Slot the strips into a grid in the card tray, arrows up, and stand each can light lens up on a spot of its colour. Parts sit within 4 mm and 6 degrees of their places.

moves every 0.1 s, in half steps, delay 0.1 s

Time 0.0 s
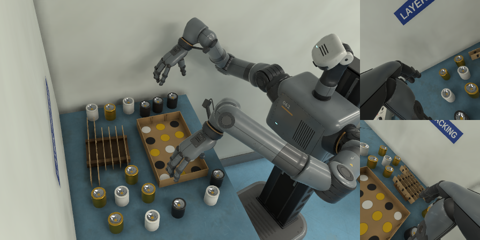C546 R513726530501600500415501447096t517487622i529606624m506607625r482607621e579742584 L525713411501600500585499553096t517513622i529394623m506393625r482393621e621686380

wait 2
Rr501490501
Rr504458495
Rr505437468
Rr504447448
Rr501475453
hold
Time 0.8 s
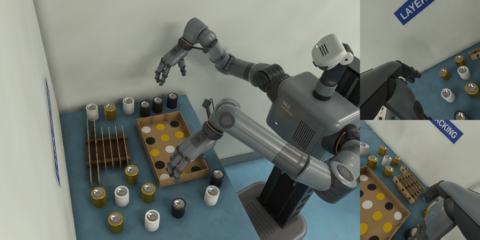C546 R513726530501600500415501447096t517487622i529606624m506607625r487544593e579742584 L525713411501600500585499553096t517513622i529394623m506393625r482393621e621686380

hold
Rr500500497
R500496500 L500496500
R500488500e500488500 L500488500e500488500
R500478500e500478500 L500478500e500476500
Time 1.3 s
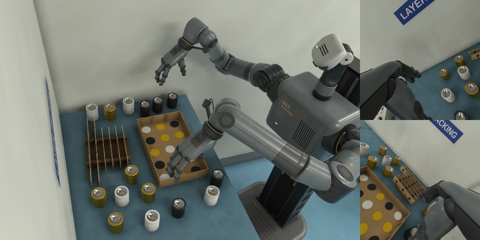C546 R513725530501600500415501447096t517487622i529606624m506607625r487540567e579741584 L525713411501600500585499553096t517513622i529394623m506393625r482393621e621685380

R502468501e502468501 L502468501e500466500
R503458500e498460499 L503458500e500462500
R500448500e496452499 L501448498e499456502
R500448500e496450499 L500448500e499454502
R500456500e500456500 L500456500e500456500
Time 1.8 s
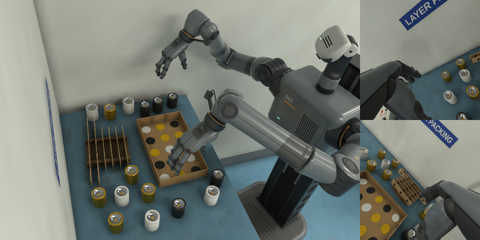C546 R513714530501600500415501447096t517487622i529606624m506607625r487540567e578730584 L525701411501600500585499553096t517513622i529394623m506393625r482393621e621674380

R500456500e500456500 L500456500e500456500
R500456500e500456500 L500456500e500456500
R500456500e500456500 L500456500e500456500
R501456498e500458500 L500458500e500456500
R500456500e500456500 L500456500e500456500
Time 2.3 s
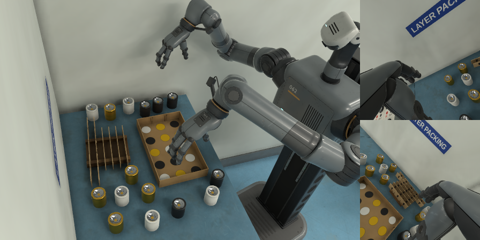C546 R513702530501600500415501447096t517487622i529606624m506607625r487540567e578718584 L525689411501600500585499553096t517513622i529394623m506393625r482393621e621662380

R500456500e500456500 L500456500e500456500
R500458500e502458501 L500458500e500458500
R501458498e502458501 L500458500e501458498
R500458500e500458500 L501456498e501456498
R500458500e500458500 L501456498e501456498
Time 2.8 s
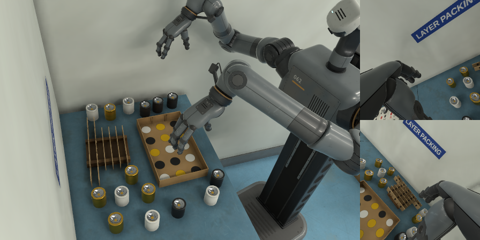C546 R513690530501600500415501447096t517487622i529606624m506607625r487540567e578706584 L525678411501600500585499553096t517513622i529394623m506393625r482393621e621650380

R502456501e500458500 L502458501e500458500
R502458501e500458500 L502458501e500458500
R500458500e500458500 L500458500e500458500
R500464500e503462500 L500462500e501460498
R501472498e507468501 L500474500e500466497
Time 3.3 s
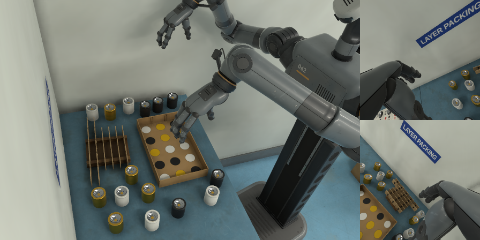C546 R513678530501600500415501447096t517487622i529606624m506607625r487540567e579695584 L525666411501600500585499553096t517513622i529394623m506393625r482393621e621638380

R501484498e504480501 L501484498e500478497
hold
hold
hold
hold
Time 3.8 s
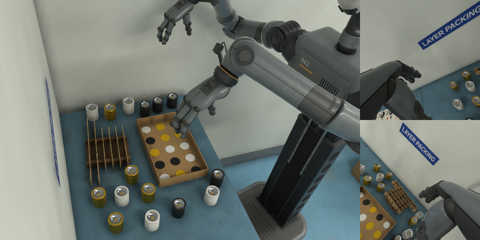C546 R513676530501600500415501447096t517487622i529606624m506607625r487540567e579692584 L525663411501600500585499553096t517513622i529394623m506393625r482393621e621636380

hold
B500500502
L500500500 B503500512
R500498500 B507500529
R497500495 L499502494 B510500548
